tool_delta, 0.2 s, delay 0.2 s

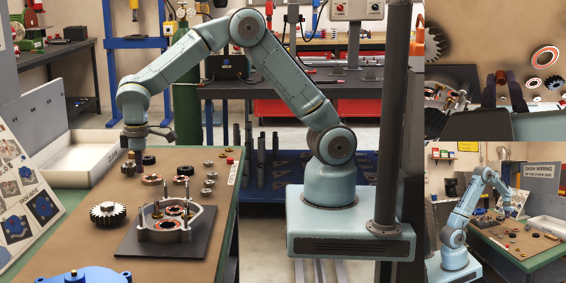R -206 463 1281, -1 100 0, -9 0 100, 18. Base. Camera 563, -1 30 95, 100 3 0

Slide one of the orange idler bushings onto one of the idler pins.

R479410477501500512482 B500500500
